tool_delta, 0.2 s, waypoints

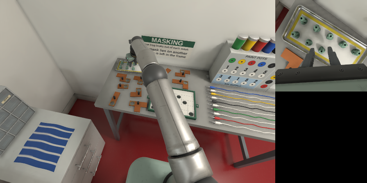R -34 650 762, -14 95 27, 89 0 46, 35. Camera 703, 0 79 61, 100 0 0

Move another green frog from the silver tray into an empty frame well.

R499500504500500500500
